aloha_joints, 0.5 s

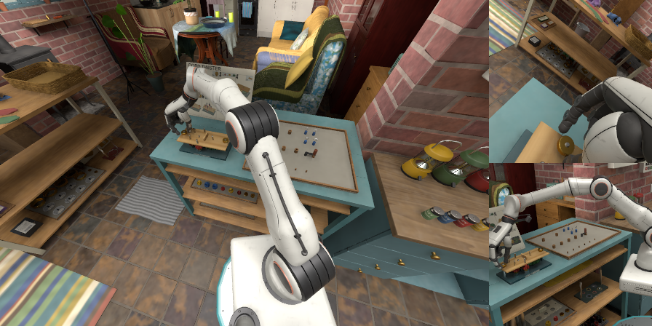R joints -23 42 62 15 65 -80, 698 396 92, -1 -1 -100, 32 95 -1, 12, tips 6 44 177, 36 93 178, 10 63 99, -14 59 88, -31 57 80. Torso joints 434. Base. Head -6 51. Camera 18 150 645, 62 -6 -78, -10 -100 0
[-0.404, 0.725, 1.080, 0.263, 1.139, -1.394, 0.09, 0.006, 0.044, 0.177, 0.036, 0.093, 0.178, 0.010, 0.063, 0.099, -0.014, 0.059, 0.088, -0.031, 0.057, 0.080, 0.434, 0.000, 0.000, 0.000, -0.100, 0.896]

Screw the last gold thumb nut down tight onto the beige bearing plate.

[-0.404, 0.725, 1.081, 0.263, 1.138, -1.394, 0.00, 0.010, 0.059, 0.177, 0.036, 0.078, 0.177, 0.010, 0.063, 0.098, -0.014, 0.059, 0.088, -0.030, 0.057, 0.080, 0.434, 0.000, 0.000, 0.000, -0.101, 0.895]
